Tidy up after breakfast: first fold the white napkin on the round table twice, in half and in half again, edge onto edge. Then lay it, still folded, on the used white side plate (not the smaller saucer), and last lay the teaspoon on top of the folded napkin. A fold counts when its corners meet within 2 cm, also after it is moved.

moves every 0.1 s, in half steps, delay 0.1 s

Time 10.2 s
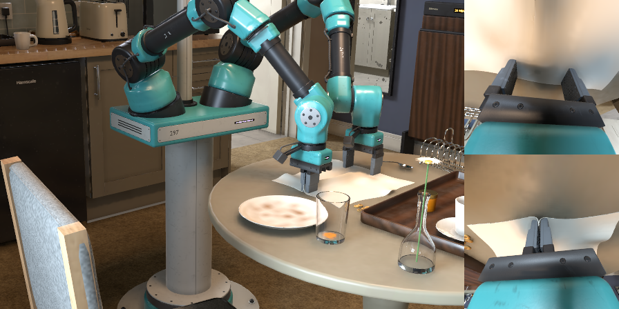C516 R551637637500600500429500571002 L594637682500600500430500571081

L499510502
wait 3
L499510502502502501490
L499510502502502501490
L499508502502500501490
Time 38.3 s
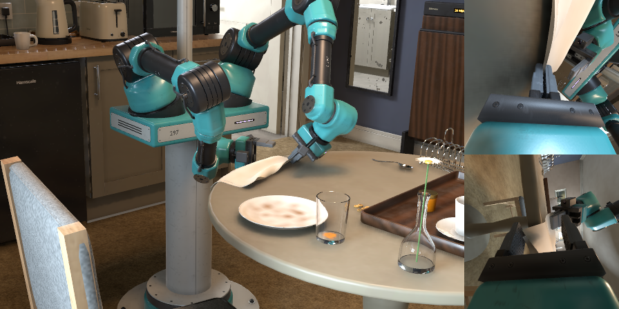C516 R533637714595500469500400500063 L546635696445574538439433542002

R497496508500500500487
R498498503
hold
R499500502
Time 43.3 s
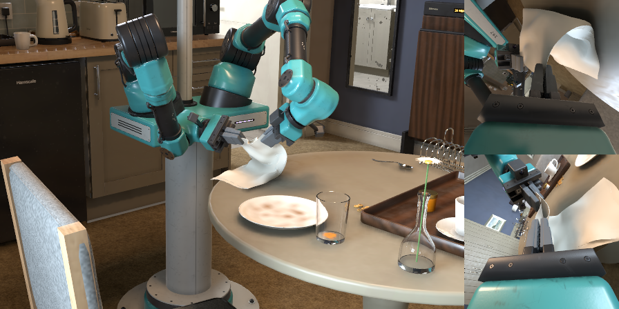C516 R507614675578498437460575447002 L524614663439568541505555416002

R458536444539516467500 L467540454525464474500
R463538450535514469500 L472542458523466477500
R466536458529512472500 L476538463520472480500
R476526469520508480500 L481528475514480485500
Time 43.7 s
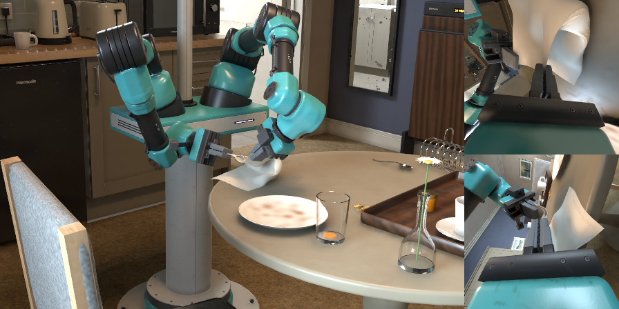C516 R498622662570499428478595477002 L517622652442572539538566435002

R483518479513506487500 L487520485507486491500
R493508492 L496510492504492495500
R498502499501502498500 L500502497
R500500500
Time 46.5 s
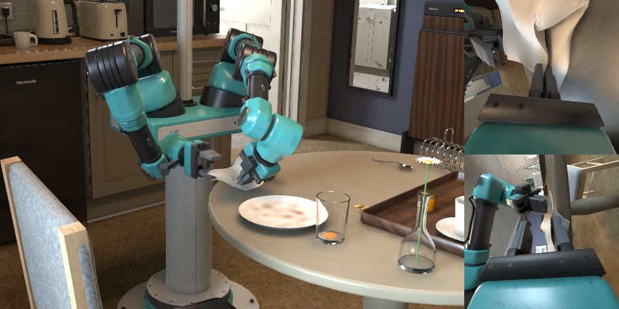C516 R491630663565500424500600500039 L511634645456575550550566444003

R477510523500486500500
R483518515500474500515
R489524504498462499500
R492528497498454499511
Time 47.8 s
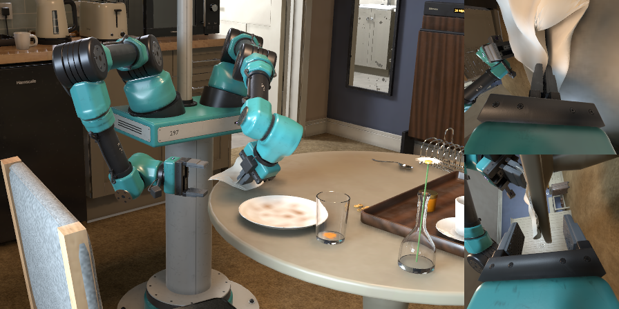C516 R485641667596500471500600500070 L511634645456575550550566444003

R513496487500500500486
R520494480
R526494477501500498488
R529492477
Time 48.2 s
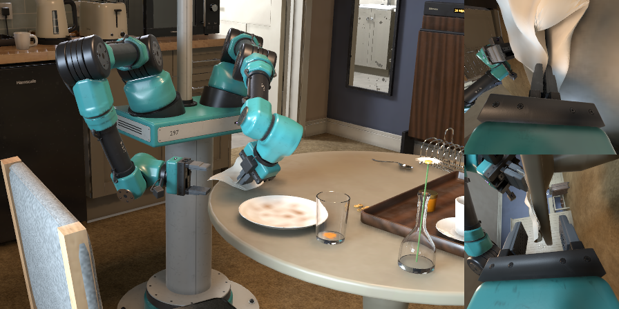C516 R488640664596500471500600500056 L511634645456575550550566444003

R526492477500500500490
R518494484
R510496490500500500488
R504496495
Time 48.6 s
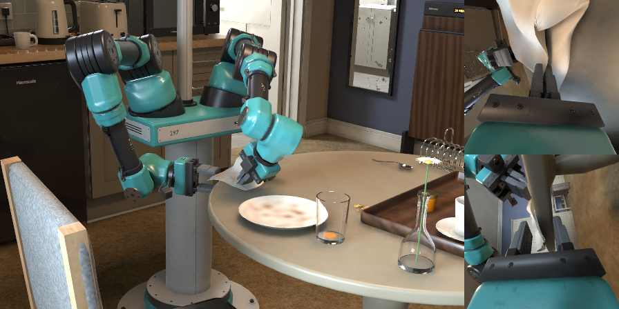C516 R493638660596500472500600500040 L511634645456575550550566444003

R501496498500500500489
R500496500
R500496500500500500489
R498496499
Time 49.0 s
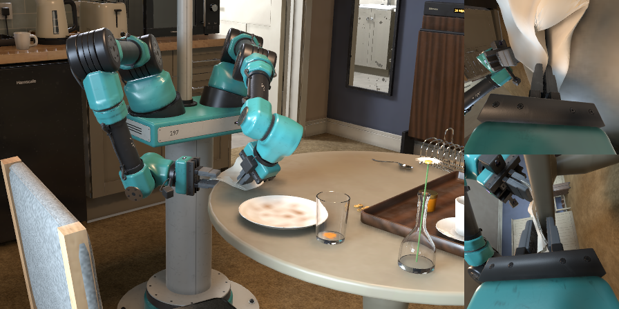C516 R494638659596500472500600500020 L511634645456575550550566444003

R499496502500500500489
R499496502
hold
R500500500
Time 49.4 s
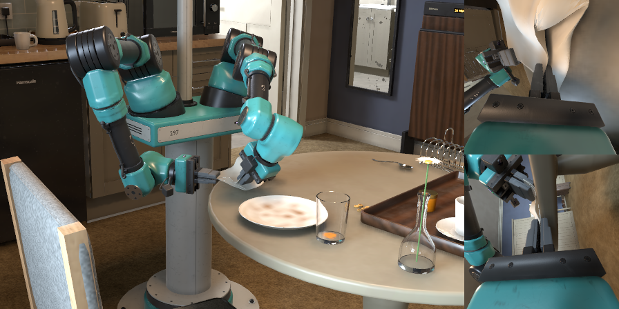C516 R493636659596499472501600500003 L511634645456575550550566444003

R500498500
hold
hold
hold
L499502502500500500510
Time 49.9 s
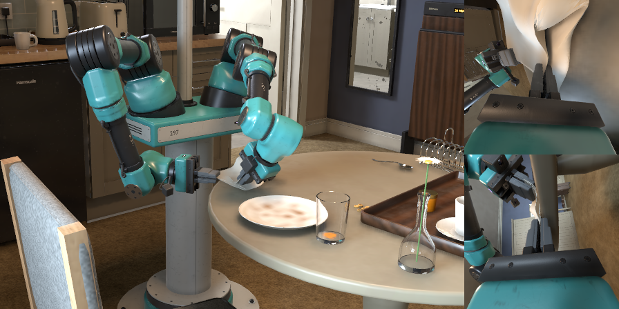C516 R493636659596500472500600500003 L511634645456575550550566444003

L499500502500500500518
L498496503
L496496505498500499511
L496496505
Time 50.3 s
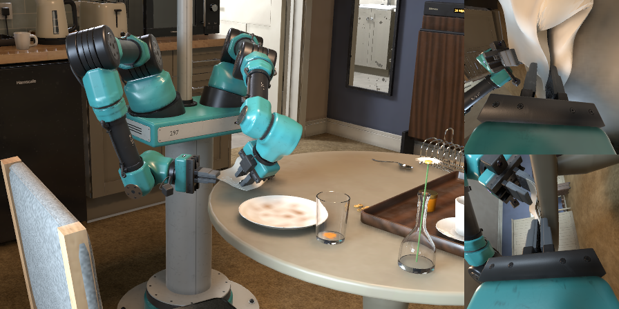C516 R493636659596500472500600500003 L510634645456575550550566444020

L499496504
L504490501
L514484495
L523478493
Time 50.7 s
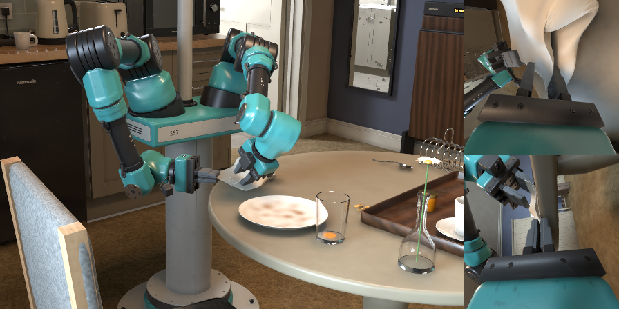C516 R493636659596500472500600500003 L510632646457575549550566444027

L531474493
L536470503
L540468516
L547462534
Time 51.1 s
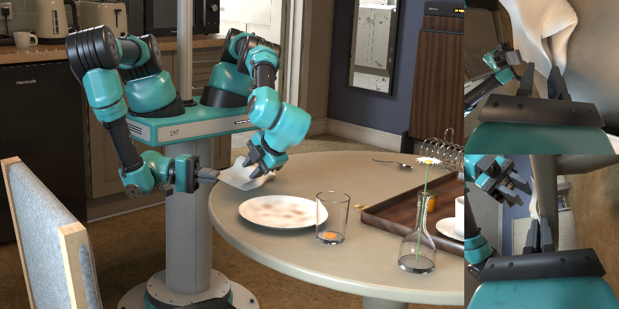C516 R493636659596500472500600500003 L516627645457575549550566444027

R500498500 L550462547501500498506
R499492502 L560468557501504493500
R496486502 L567482560500508487500
R497472500 L583494563499514479500
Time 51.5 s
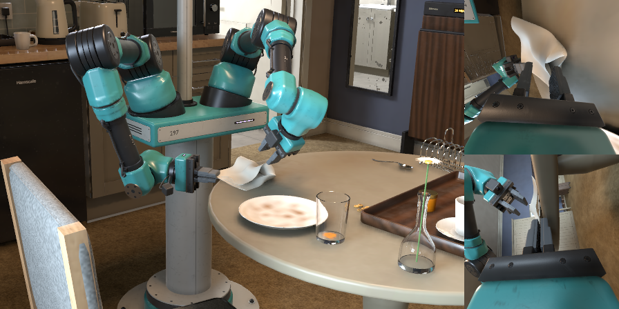C516 R493635659596500472500600500003 L528619655459576550551565443033

R501460498 L591508562498520473500
R508446496 L597512561496526469500
R515436494 L601512559493530469500
R522430492 L604510556492532471500
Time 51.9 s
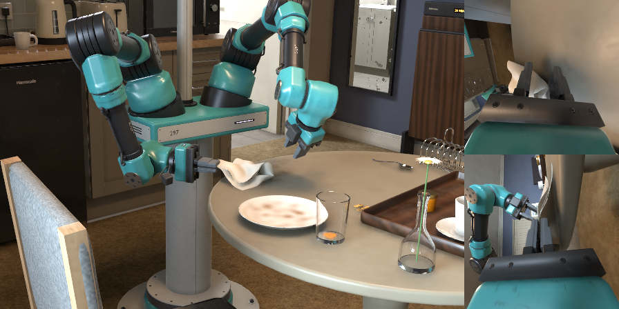C516 R493627659596500472500600500003 L547620669481583553554554435033

R525430487 L606508553490536474500
R531434473 L610506548489540476500
R535440459 L613504543486546479500
R540446445 L613504538484552482500
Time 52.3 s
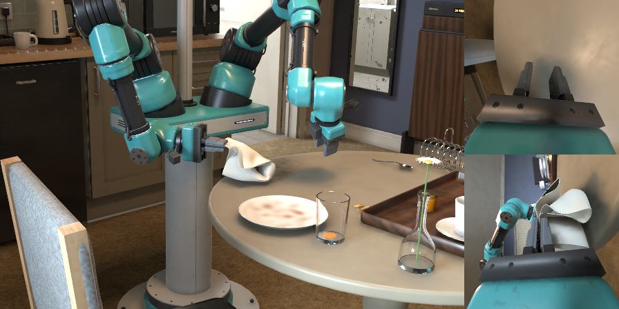C516 R499612656596500472500600500003 L571622681511587547543539418033

R545450436 L610502535481558485500
R549456431 L605502531479564488500
R550460430 L600502528478570493500
R554470428500498500500 L584502525477574497500
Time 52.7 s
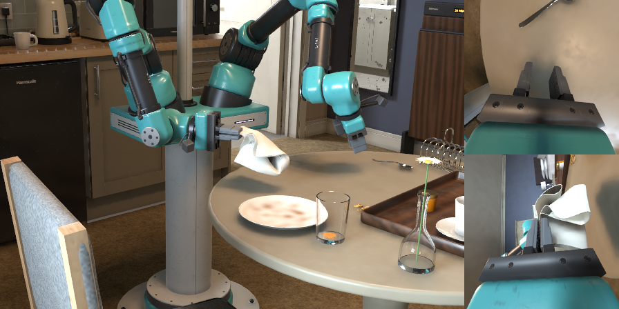C516 R509601642596500472500600500003 L594622690537590524507523403033

R558480426500494500500 L566500526478576503500
R564492425500492500500 L551498529479574507500
R565498424500492500500 L535498530482568506500
R569502422500490500500 L523498529485558506500
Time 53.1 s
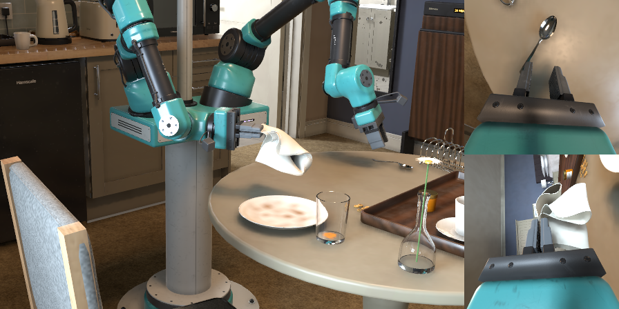C516 R522596626597500476500600500003 L609622696539591488454508412033

R568502423500490500500 L513500523491540505500
R565502424500490500500 L509500512495520503500
R564502425500490500500 L503500502497508500500
R564504428500492500500
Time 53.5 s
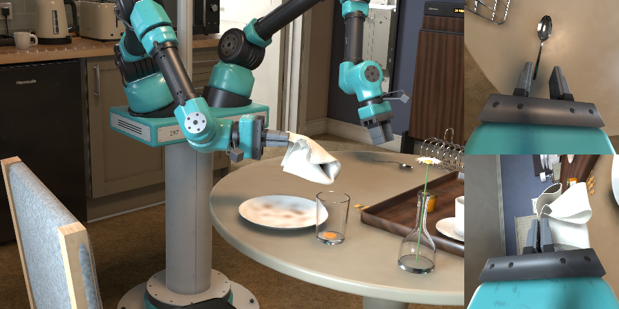C516 R537596609599500485500600500003 L612622701529591470429500430033

R559502434500492500500
R544502451500494500500
R526502467500496500500
R512502484
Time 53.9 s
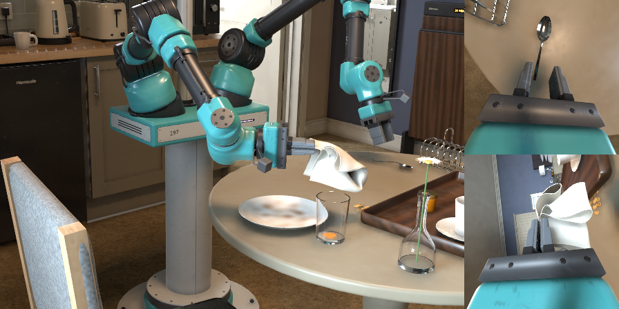C516 R549597595600500491500600500003 L612622701529591469428500431033

R504502495
hold
hold
hold
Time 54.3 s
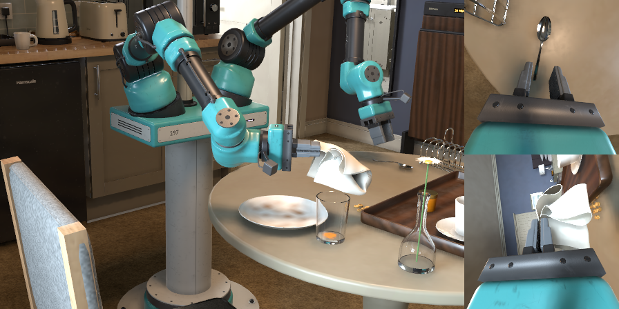C516 R551597593600500492500600500003 L612622701529591469428500431033

hold
hold
hold
hold
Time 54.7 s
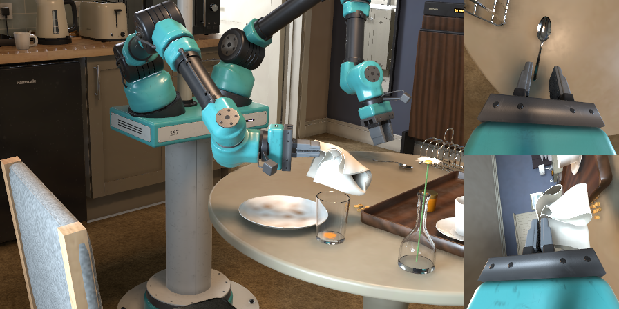C516 R551597593600500492500600500003 L612622701529591469428500431033

hold
hold
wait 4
R499498502499498504500
R496496502497496510500
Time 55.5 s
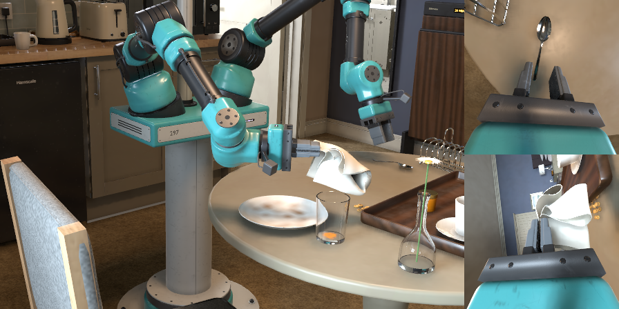C516 R551597593600501492500600500003 L612622701529591469428500431033

R493492502496492518500
R489492504496488525500
R488488506495484532500
R485486506494484533500
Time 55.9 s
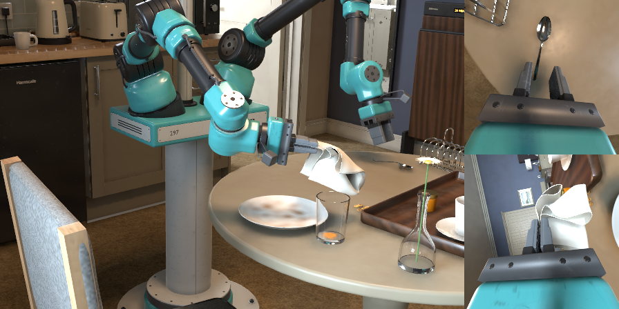C516 R549595594599515499485599497003 L612622701529591469428500431033

R485486506493484535500
R483486505493484535500
R487488507495484532500
R487488507495486529500
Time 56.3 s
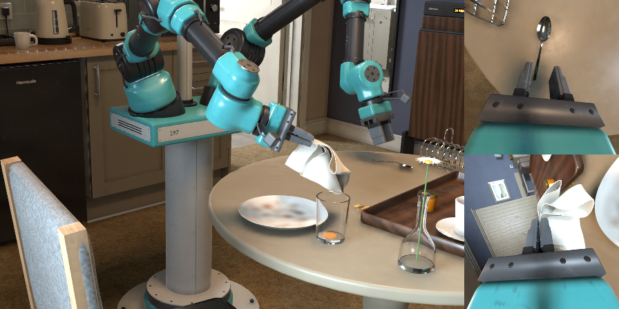C516 R546592595591540510461591488003 L612622701529591469428500431033

R491492505496490522500
R494494501499494514500
R497498500499496507500
hold
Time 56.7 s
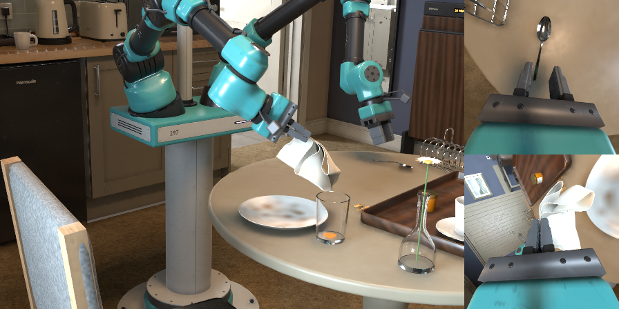C516 R543591596584553515449585484003 L612622701529591469428500431033

hold
hold
hold
hold
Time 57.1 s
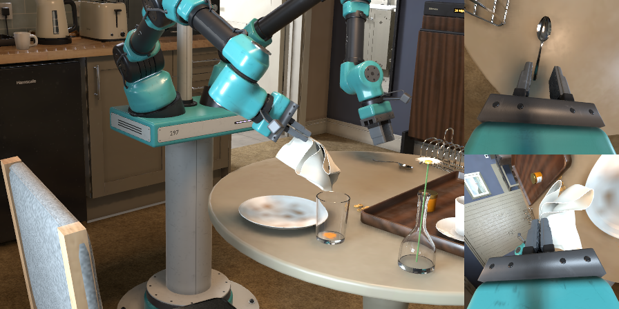C516 R544591596583553515449584483003 L612622701529591469428500431033

hold
hold
hold
hold
hold
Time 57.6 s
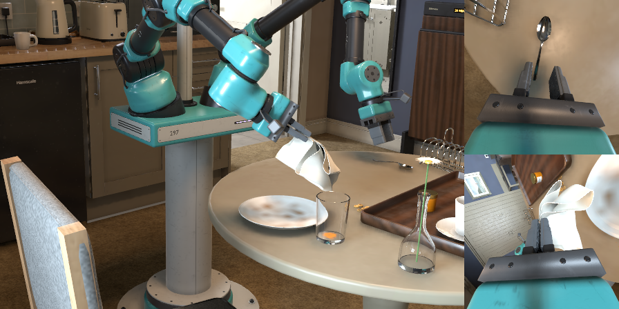C516 R544591596583553515449584483003 L612622701529591469428500431033

hold
hold
hold
hold
R500508497
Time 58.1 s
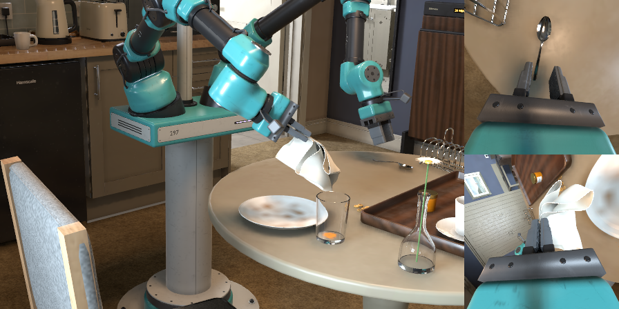C516 R544591596583553515449584483003 L612622701529591469428500431033

R499518494503502500500
R499532492504504501500
R498542486506504502500
R494550482507504501500
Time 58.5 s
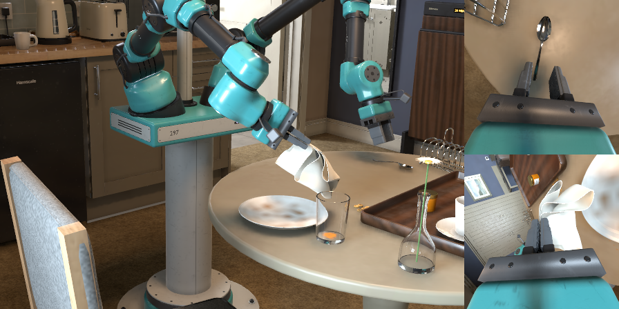C516 R543596595583553515449585486003 L612622701529591469428500431033

R489554481507504501500
R482554481507504501500
R475550483507504501500
R466546486504504501500
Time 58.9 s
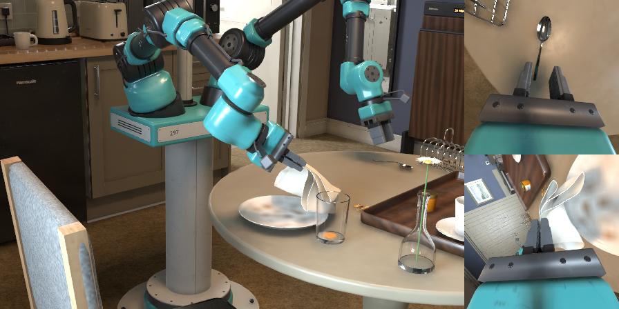C516 R540607591584553516448585492003 L612622701529591469428500431033

R463540492503502500500
R461536495
R460534499
R459530501
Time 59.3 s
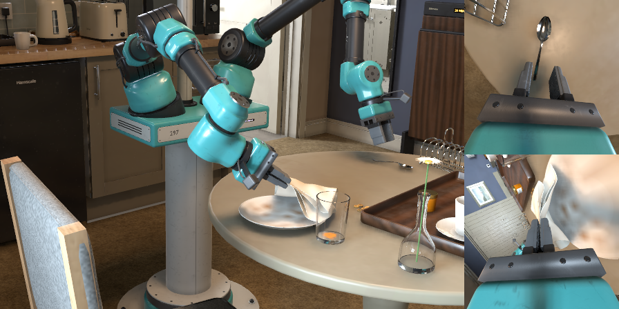C516 R532616589584552516448585495003 L612622701529591469428500431033

R460530502498500499500
R463528502
R464526500498498499500
R469524501498498499500
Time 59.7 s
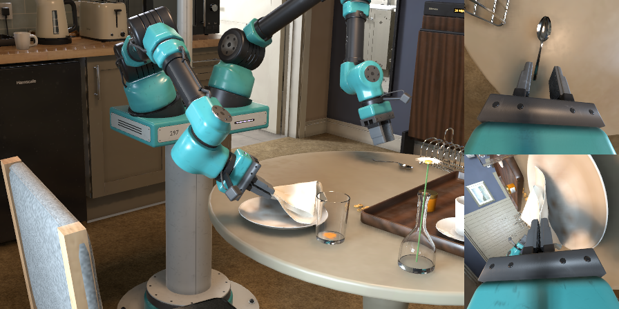C516 R524622589584551515449586494003 L612622701529591469428500431033

R470524499497498498500
R474522500
R477518500498498499500
R484512500
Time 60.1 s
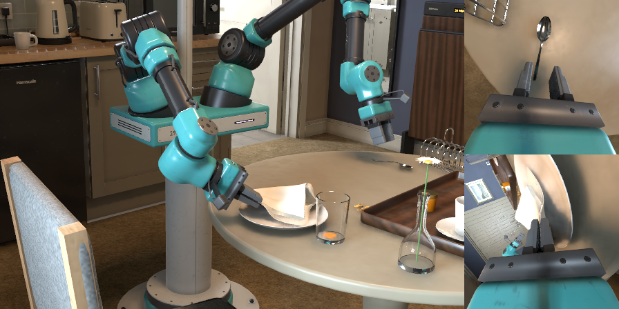C516 R518627589585550516451586492003 L612622701529591469428500431033

R490508500
hold
R498500499
hold
hold
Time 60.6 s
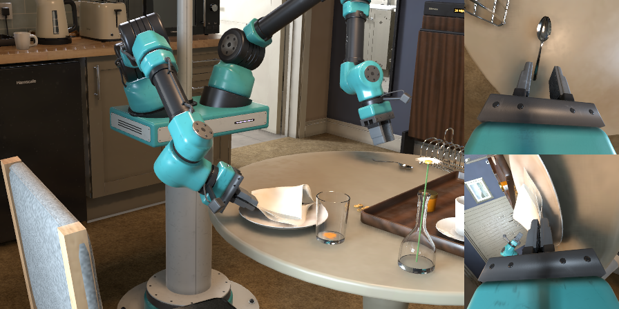C516 R516629589585550516451587491003 L612622701529591469428500431033

R501500496
R500500490
R501500483
R502500478
R503502477
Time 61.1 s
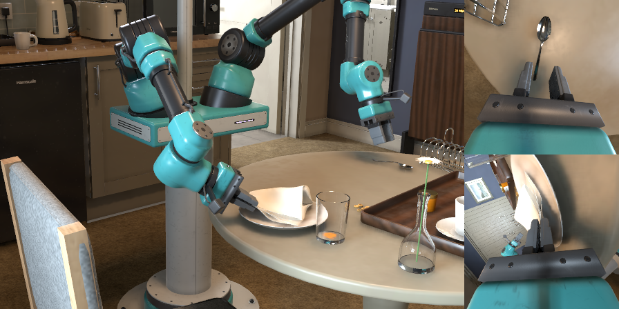C516 R516628587585550516451587491003 L612622701529591469428500431033

R502500478
R502500481
R500500487
R501500493
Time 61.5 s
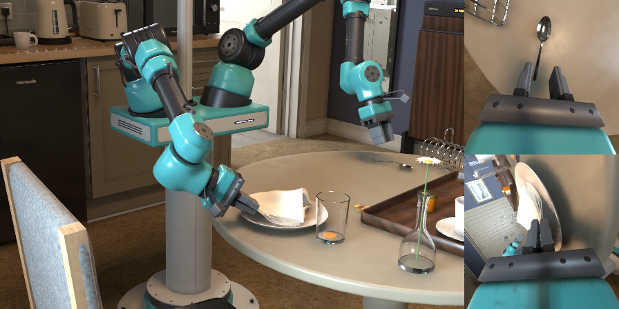C516 R516629582585550516451587491003 L612622701529591469428500431033

hold
hold
hold
R500500500498500499510
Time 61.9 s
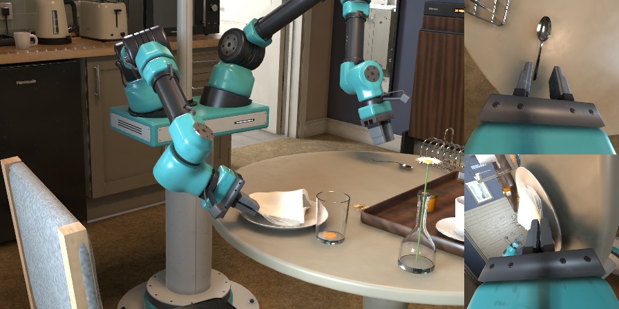C516 R516629581585550516451587491003 L612622701529591469428500431033

R502498501500500500513
R502496501
R503494500500500500504
R503494500
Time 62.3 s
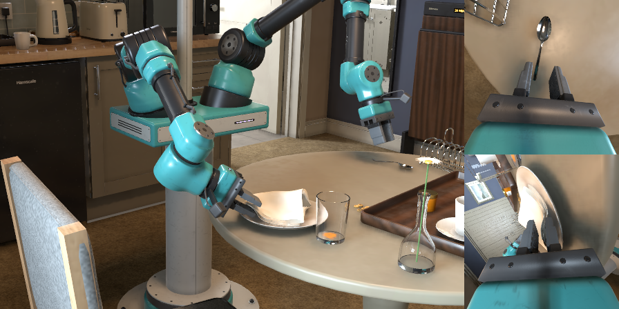C516 R517628581585550516451587491020 L612622701529591469428500431033

R500492500
R491494498
R480496497500500500503
R468496495
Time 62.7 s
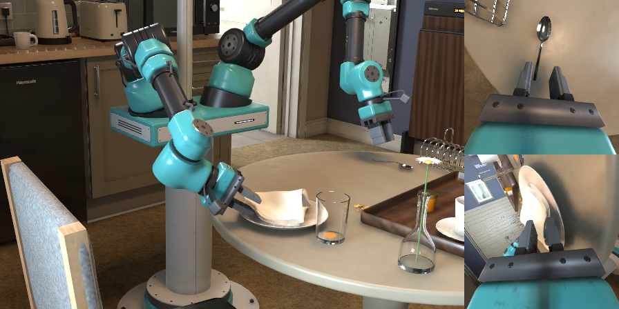C516 R516627581585550516451587491023 L612622701529591469428500431033

R460492496500500500508
R452482503
R446466511500500500508
R441452517
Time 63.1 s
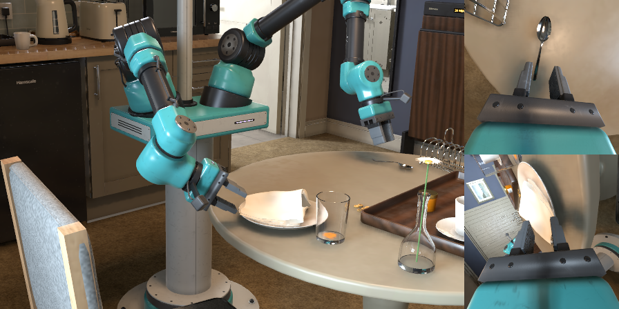C516 R506623581585550516451587491035 L612622701529591469428500431033

R436440523500500500508
R433436527
R431434527500500500503
R437438525
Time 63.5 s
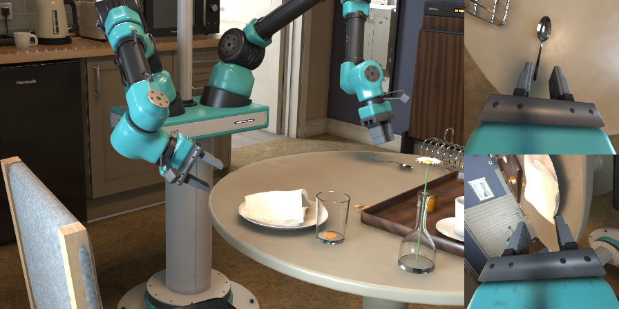C516 R492610586585550515451587491050 L612622701529591469428500431033

R444444522
R458458518
R473472512
R488488506
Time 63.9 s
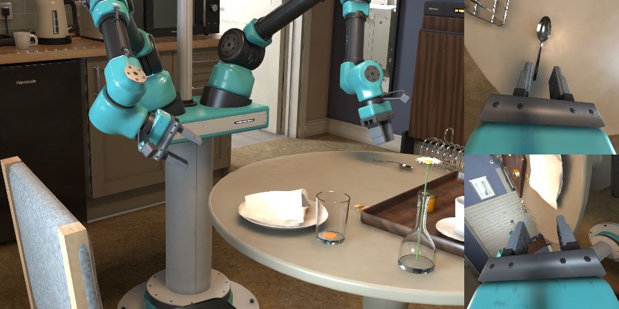C516 R481600591585550515451587491050 L612622701529591469428500431033

hold
hold
hold
L504510498
L505520497
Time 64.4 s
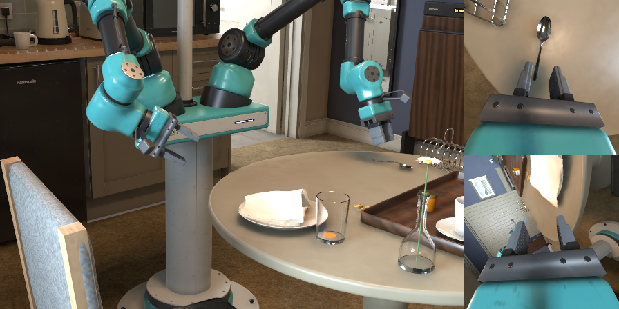C516 R480599591585550515451587491050 L612622701529591469428500431033

L507532495502502501500
L508540493
L507540495500502500500
L502534497
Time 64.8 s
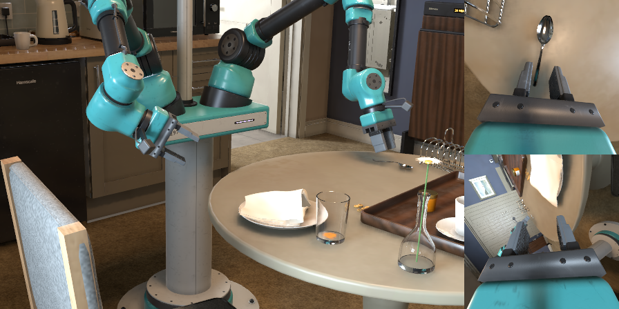C516 R480599591585550515451587491050 L614628700528591470427500431033

L500522500
L500512500
L500506500
hold
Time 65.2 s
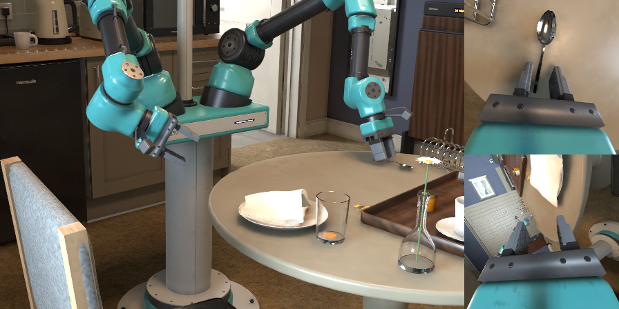C516 R480599591585550515451587491050 L614634699528591469427500432033

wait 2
L500502500
L501504498
L501506498
L500506500
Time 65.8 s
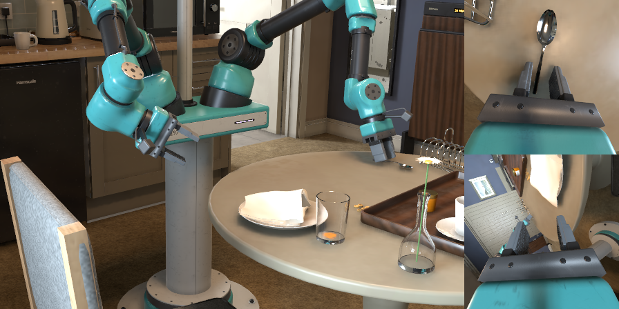C516 R480599591585550515451587491050 L614634699528591469427500432033

L500506500
L501506498500500500490
hold
L500504500500500500483
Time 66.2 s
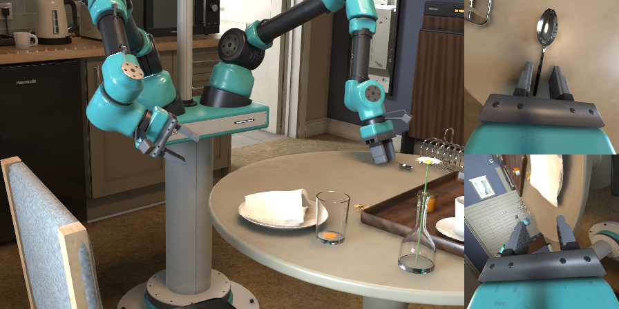C516 R480599591585550515451587491050 L615636699528591469427500432028

L498506499
L500506500500500500485
hold
L500506500
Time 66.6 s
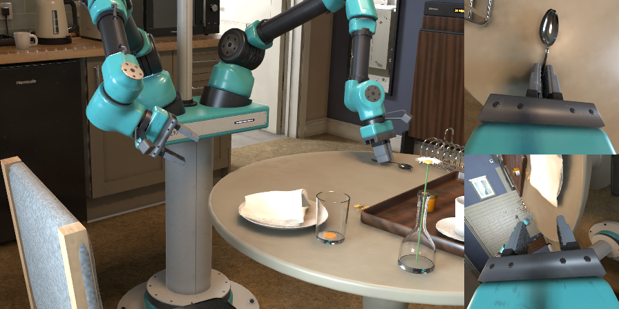C516 R480599591585550515451587491050 L614636699529591469427500432007

R500500500 L499506502
hold
L499504502
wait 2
L500498500
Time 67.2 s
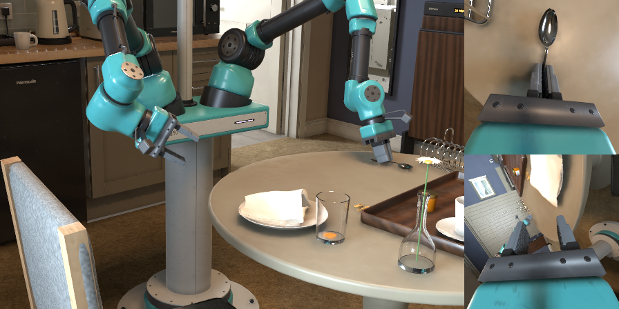C516 R480599591585550515451587491050 L614636699529591469427500432007

L500492500
L498480496
L492470491500502500500
L480460480
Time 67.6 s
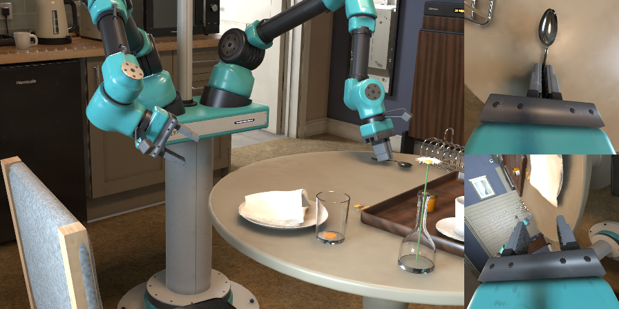C516 R480599591585550515451587491050 L614634699528591469427500432007

L470452467500504500500
L457450451500506500500
L448452439500506500500
L440456427501510498500
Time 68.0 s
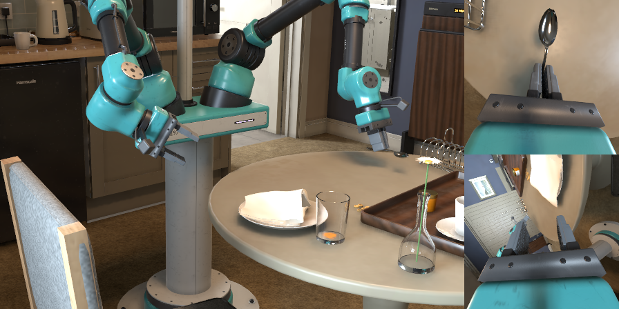C516 R480599591585550515451587491050 L608624692527591468425500434007

L435466424501512498500
L425474414498512499500
L422480411498514499500
L419484409500516500500
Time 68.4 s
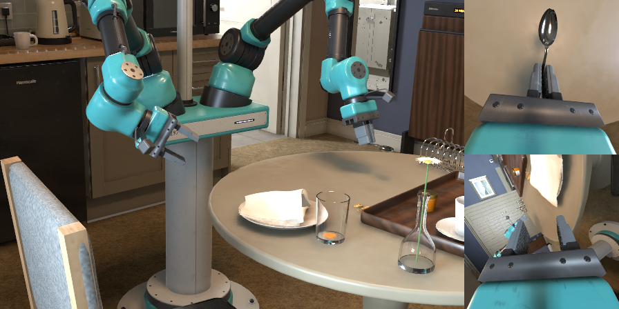C516 R480599591585550515451587491050 L593616675525591466420500440007

L417484405500516500500
L417486405500516500500
L417490405500516500500
L417496405500516500500
